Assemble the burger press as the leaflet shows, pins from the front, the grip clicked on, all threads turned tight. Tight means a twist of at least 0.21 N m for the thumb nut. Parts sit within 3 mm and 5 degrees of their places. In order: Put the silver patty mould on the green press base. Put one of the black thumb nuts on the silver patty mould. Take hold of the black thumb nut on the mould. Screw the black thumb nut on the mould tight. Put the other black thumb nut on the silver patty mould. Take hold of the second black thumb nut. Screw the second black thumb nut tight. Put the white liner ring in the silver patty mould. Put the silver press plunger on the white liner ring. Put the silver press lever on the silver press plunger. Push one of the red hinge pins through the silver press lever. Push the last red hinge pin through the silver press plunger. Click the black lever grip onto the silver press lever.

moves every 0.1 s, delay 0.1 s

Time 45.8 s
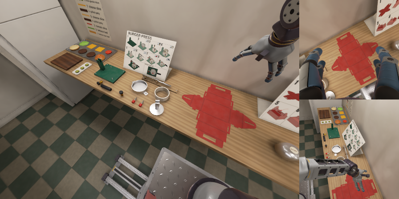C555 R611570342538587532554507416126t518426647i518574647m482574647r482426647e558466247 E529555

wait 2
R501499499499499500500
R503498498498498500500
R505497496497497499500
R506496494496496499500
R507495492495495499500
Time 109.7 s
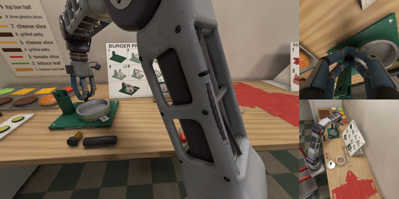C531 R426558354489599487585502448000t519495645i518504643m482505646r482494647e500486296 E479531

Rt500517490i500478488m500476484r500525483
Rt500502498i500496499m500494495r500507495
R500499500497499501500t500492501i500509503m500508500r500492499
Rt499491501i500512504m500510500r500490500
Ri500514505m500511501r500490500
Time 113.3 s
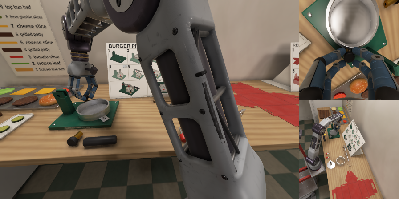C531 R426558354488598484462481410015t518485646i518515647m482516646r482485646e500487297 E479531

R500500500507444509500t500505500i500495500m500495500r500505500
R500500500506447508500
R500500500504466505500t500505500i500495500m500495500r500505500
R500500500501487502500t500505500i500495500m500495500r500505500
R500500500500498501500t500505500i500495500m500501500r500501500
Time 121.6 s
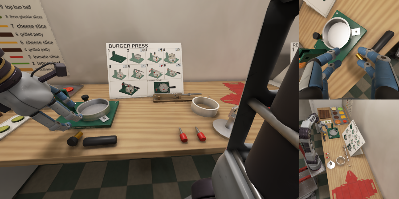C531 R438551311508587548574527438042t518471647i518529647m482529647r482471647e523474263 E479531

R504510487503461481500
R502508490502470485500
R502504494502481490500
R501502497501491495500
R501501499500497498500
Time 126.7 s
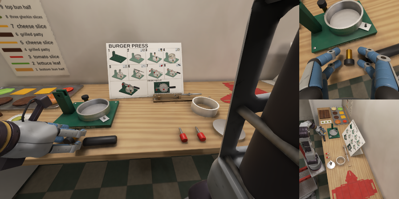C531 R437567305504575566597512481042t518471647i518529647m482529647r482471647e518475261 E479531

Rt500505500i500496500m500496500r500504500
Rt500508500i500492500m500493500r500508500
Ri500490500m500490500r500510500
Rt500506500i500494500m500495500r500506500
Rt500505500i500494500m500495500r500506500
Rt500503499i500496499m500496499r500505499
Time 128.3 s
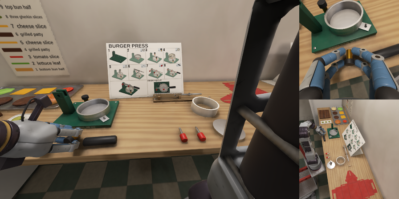C531 R437566305504575566597512481011t518486645i518512644m482520646r482481646e518475261 E479531

R500481500t500508496i500488494r500521491
R500476500t500503499i500496498m500481493r500519493
R500477500t500491504i500512506m500496501r500502501
R500483500i500512506
R500490500t500493503m500495500r500504500
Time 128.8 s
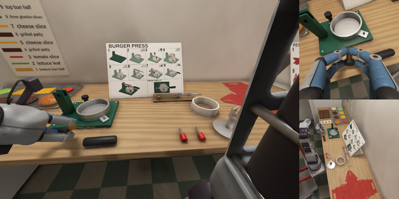C531 R437556305504575566597512481006t518488645i518509644m482520647r482480647e522474261 E479531

Rm500494499
Rm500493498r500506498
Ri500501500r500507498
Rm500492498
R501500501498502501500r500508498
R503499504494506502500m500491497r500509497
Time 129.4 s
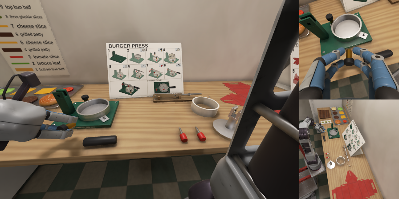C531 R437555305504575566597512481017t518483647i518516647m482520648r482480648e523474261 E479531

R508498509488513506500m500491497
R513498515481521510500m500490497r500510497
R516497518476526514500r500511497
R518497520475529517500m500489496r500511496
R519497520476531520500r500512496
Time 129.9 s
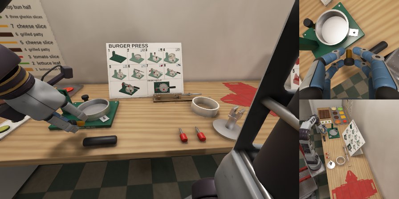C531 R443554310507592538583516446017t518483647i518516647m482519648r482480648e527474263 E479531

R520498520478532522500m500488496
R520498519480533523500r500513495
R520498519482533524500m500487496
R520498518485533525500m500487495r500514495
R520499517487533525500m500486495r500514495
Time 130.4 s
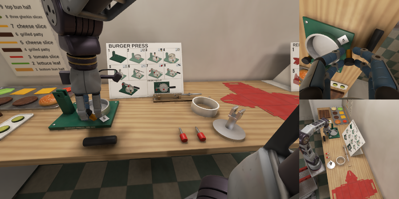C531 R452553320478597505530512405017t518483647i518516647m482519648r482481647e538473259 E479531

R517501515490530523500
R514504512493525519500r500515495
R510506507496517513500m500485494r500515494
R505507503498509506500r500516494
R501505501499503502500m500484494
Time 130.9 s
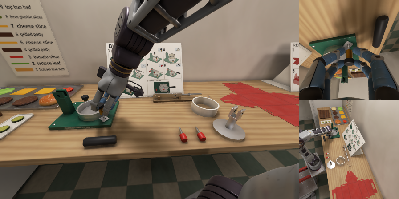C531 R459555326449586509484500401017t518483647i518516647m482519647r482481647e546474248 E479531

Rr500517494
R500501500m500483494
hold
Rm500482493r500518493
hold
R500501501500500501500r500519493
R500504501500500502500m500481493
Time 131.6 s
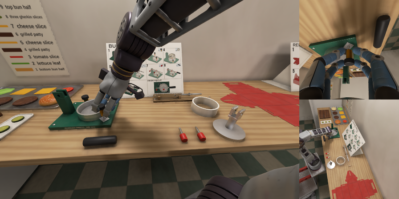C531 R459556326449585509483500401017t518483647i518516647m482519647r482481647e546474248 E479531

R500506501500500502500r500520492
R499506501
R500506500500500501500m500480492r500521492
R500505500
R500503500m500479492
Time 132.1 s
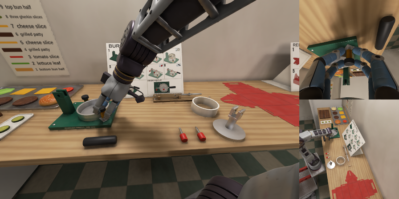C531 R459559326447584509483499401017t518483647i518516647m482519647r482481647e545474249 E479531

Rr500522491
hold
Rm500478491
Rr500523491
R500501500m500477491
R500503500r500524490
R500504500
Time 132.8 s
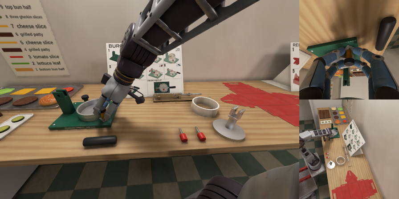C531 R459559326446584509483499402017t518483647i518516647m482519647r482481647e545474249 E479531

Rt500499500i500501500r500523490
Rt500496500i500504500m500480491r500519491
Rt500492500i500508500m500484492r500515492
Rt500490500i500510500m500488493r500511493
Rt500493500m500490494r500509494
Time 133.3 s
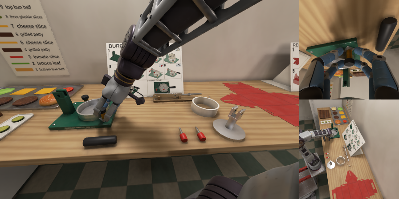C531 R459560326446584509483499401028t518478647i518522647m482519646r482481646e545474249 E479531

Rm500491495r500508495
Rm500493496r500507496
Rm500494497r500505497
Rm500495498r500504498
Rm500496499r500502499
Rm500498499r500501500
Rm500499500r500500501
Rm500500501r500499501
Rm500501501r500498502
Rm500502501r500496502
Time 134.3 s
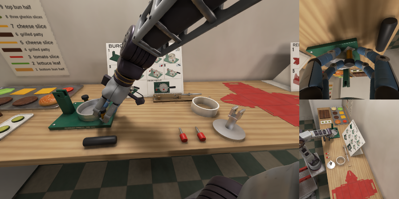C531 R459560326447584509483499402039t518472647i518527647m482522645r482479645e545474249 E479531

Rm500502501r500495502
Rm500504501r500495501
Rm500504501
hold
hold
R498499500499500495500m500501500
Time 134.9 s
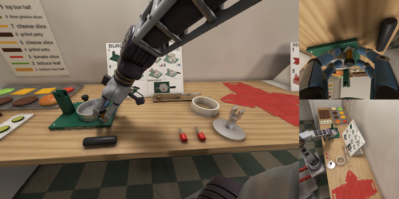C531 R459560326446584509483499402039t518472647i518527647m482526646r482473647e545474249 E479531

R497498500499500490500m500501500
R495497501498500486500
R494496501497500483500
R493496502497500482500
R494496501498501482500
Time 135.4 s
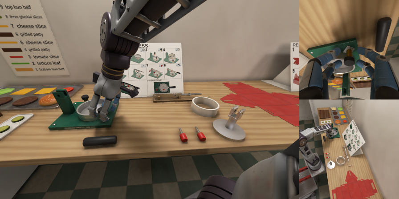C531 R457559327466594505483499401039t518472647i518527647m482527646r482473647e541473255 E479531

R494496501497501481500
R494497501497500482500t500502500i500498500m500498500r500502500
R494498502498500484500t500505500i500495500m500495500r500505500
R496498501498500488500t500505500i500495500r500505500
R497499501499500493500t500505500i500495500m500495500r500505500
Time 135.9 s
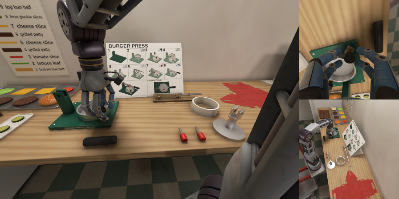C531 R455558327496600502482501402033t518476647i518525647m482524646r482475647e530473266 E479531

R499499500t500505500i500494500m500495500r500505500
Rt500505500m500495500r500505500
Rt500504499i500494498m500495499r500506498
Rt500501500i500498500m500499500r500501500
R500500499m500499500r500501500
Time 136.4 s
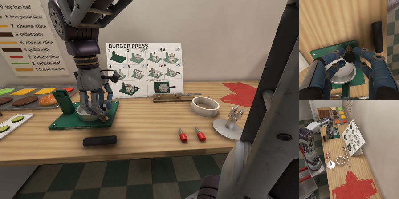C531 R455557327500600501482501402018t518483646i518517646m482518646r482483646e527474268 E479531

R500500499500499500500t500501501i500500501
R500500499500494500500t500505500i500496500m500496500r500504500
R500500500500490500500t500505500i500495500r500504500
R500500500500492500500t500506500i500495500m500496500r500504500
Rt500505500i500495500m500496500r500504500
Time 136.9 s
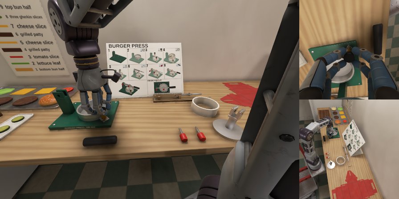C531 R455557327500600501491501400011t518487647i518514647m482515646r482486646e527474268 E479531

R500501500500499500500t500505500i500495500m500496500r500504500
R500502500500503500500t500501500i500495500m500496500r500505500
R500502500500522500500i500494499m500496500r500505500
R499501500500542500500t500506498i500493497m500494498r500506498
R500501500500552500500t500517492i500480489m500480490r500519490
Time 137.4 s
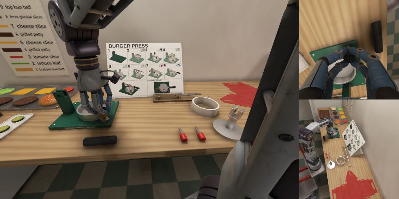C531 R455558327500600501473501404001t518490647i518507647m482510647r482491647e527474268 E479531

R500501500500554501500t500524486i500470480m500469481r500529481
R500500500500554501500t500526484i500466476m500466477r500533477
R500499500500554501500m500469479r500532479
R500499500500554500500i500467477r500531479
R500499500500555500500
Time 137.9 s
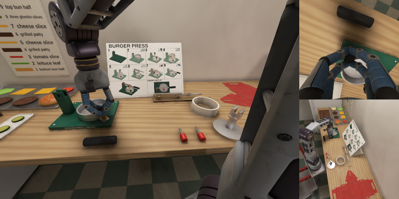C531 R455558327500600501405500468000t519495645i518505645m482505644r482495644e527474268 E479531

R500499500500555501500
R500499500500554501500
R500499500500554500500
R500499500500554500500
R500499500500554500500
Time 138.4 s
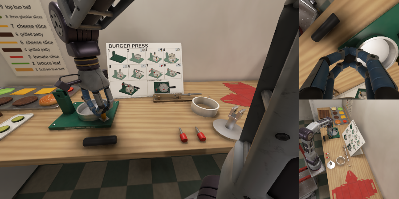C531 R455558327500600500421500561000t519495645i518505645m482505644r482495644e526474268 E479531

R500499500501555501500
R500499500501555500500
R500499500500554500500
R500499500500554501500
R500499500500554501500
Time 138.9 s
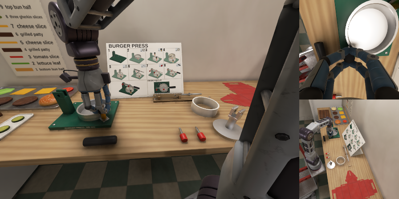C531 R455558327500600500507500600000t519495645i518505645m482505644r482495644e526474269 E479531

R500499500500555500500
R500499500500555500500
R500499500501554500500
R500499500500554500500
R500499500500554500500
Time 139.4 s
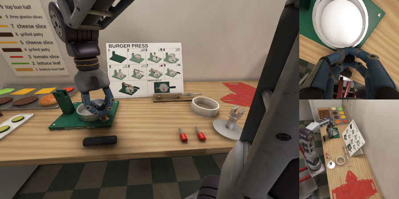C531 R455558327500600501587499550000t519495645i518505645m482505644r482495644e526474268 E479531

R500499500500555500500
R500499500501555500500
R500499500500551501500
R500499500500532501500
R500499500500512500500t499523486i500467478
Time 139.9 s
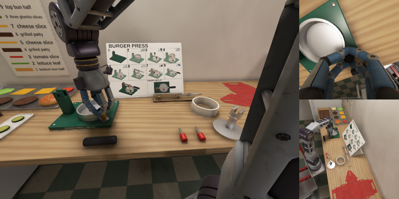C531 R455558327500600500592500460000t519495645i518505645m482505644r482495644e526474268 E479531

Rt499516491i500476486m500478487r500522487
Rt499502498i500494496m500495497r500505497
R500499500500500500500t499491501i500508501m500508502r500492502
Rt499491501i500510501m500510502r500490502
Rt500492501i500511502m500511502r500489502
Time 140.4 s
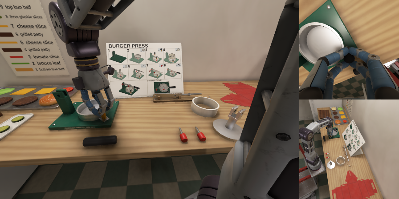C531 R455558327500600500590500456001t519491646i518508645m482508645r482492645e526474268 E479531

Rt500496501i500509502m500509502r500491502
Ri500503501m500502501r500498501
Ri500499500m500499500r500501500
hold
Rt500501500
Rm500499500
Rr500501500
R500500500500496500500
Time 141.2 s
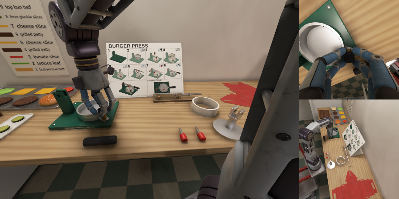C531 R455558327500600500590500456014t518485647i518515647m482516647r482484647e526474268 E479531

R500500500500477500500
R500500500500456500500
R500500500500445500500
R500500500500443500500
R500500500500442499500
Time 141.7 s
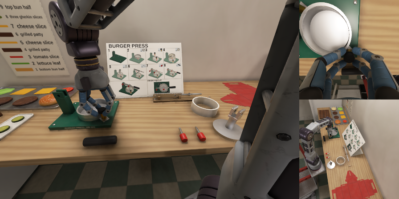C531 R455558327500600500599500517014t518485647i518515647m482515647r482485647e526474268 E479531

R500500500500442499500
R500500500500442500500
R500500500500443500500
R500500500500443500500
R500500500500442499500
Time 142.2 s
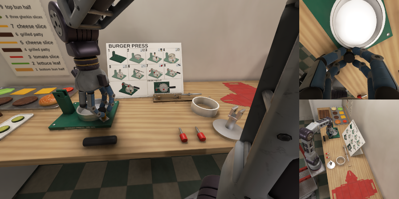C531 R455558327500600501535499594014t518485647i518515647m482515647r482485647e527474268 E479531

R500500500500442499500
R500500500500442500500
R500500500499442500500
R500500500500442499500
R500500500500443499500
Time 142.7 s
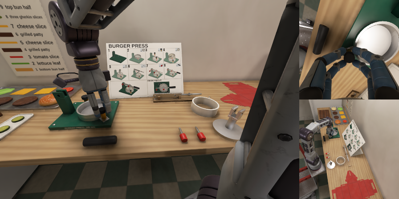C531 R455558327500600500436500577014t518485647i518515647m482515647r482485647e527474268 E479531

R500500500500443500500
R500500500499442500500
R500500500500442499500
R500500500500442499500
R500500500500442500500
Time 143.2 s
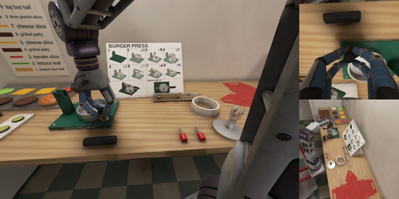C531 R455558327500600501401500484014t518485647i518515647m482515647r482485647e526474268 E479531

R500500500500443500500
R500500500500443500500
R500500500500442499500
R500500500500442499500
R500500500500442499500
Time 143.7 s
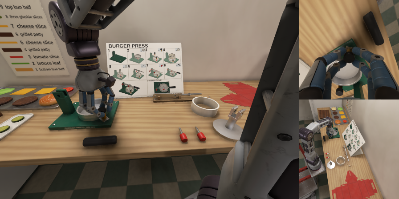C531 R455558327500600501464501407014t518485647i518515647m482515647r482485647e527474268 E479531

R500500500500442500500t500502500i500498500m500498500r500502500
R500500500500443500500t500506500i500495500m500494500r500505500
R500500500500447500500i500495500r500505500
R500500500500465499500t500506500i500495500m500494500r500506500
Rt500500499i500494500m500494500r500506500
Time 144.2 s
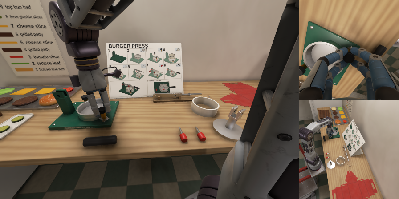C531 R455558327500600501558500418005t519491647i518511647m482511647r482489647e527474268 E479531

R500500500500498500500t500499500i500494500m500494500r500506500
R500500500500504500500t500502500i500497499m500497499r500503499
R500500500500523500500t500513495i500484492m500484491r500517491
R500501500500544501500t500523488i500471482m500470481r500530481
R500500500500555501500t499527483i500464475m500463474r500537474
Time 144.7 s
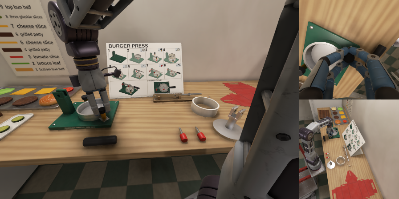C531 R455558327500600500544500410000t519494646i518506646m482506646r482494646e526474268 E479531

R500499500500558500500
R500499500500558500500t499524485m500466476
R500499500500558500500
R500499500500558501500
R500499500500558501500
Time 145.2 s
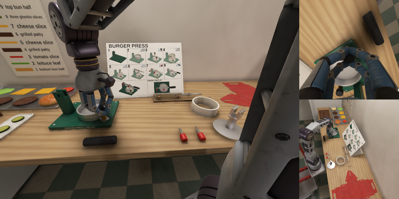C531 R455558327500600500445500417000t519496645i518506646m482504645r482494646e526474268 E479531

R500499500500558500500
R500499500500558500500
R501499500500558500500
R501499500500558500500
R500499500500557500500
